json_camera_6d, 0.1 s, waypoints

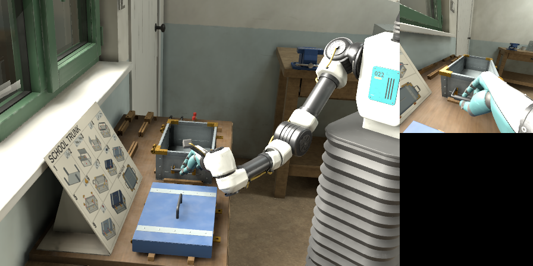R -52 116 1477, -58 57 58, 13 -64 76, 0, tips 14 34 125, 16 55 125, 7 44 66, -9 38 59, -20 38 54. Base. Camera 765, 4 -92 -38
{"arm": {"position": [-0.052, 0.116, 1.477], "rotation": [-0.805, -0.516, -0.293, 0.133, -0.638, 0.758], "gripper": 0.000, "thumb": [0.014, 0.034, 0.125], "index": [0.016, 0.055, 0.125], "middle": [0.007, 0.044, 0.066], "ring": [-0.009, 0.038, 0.059], "little": [-0.020, 0.038, 0.054]}, "base": [0.000, 0.000, 0.000]}

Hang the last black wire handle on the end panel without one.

{"arm": {"position": [-0.052, 0.120, 1.479], "rotation": [-0.805, -0.516, -0.293, 0.132, -0.638, 0.759], "gripper": 0.000, "thumb": [0.016, 0.050, 0.120], "index": [0.019, 0.038, 0.119], "middle": [0.006, 0.044, 0.066], "ring": [-0.010, 0.038, 0.058], "little": [-0.021, 0.039, 0.054]}, "base": [0.000, 0.000, 0.001]}
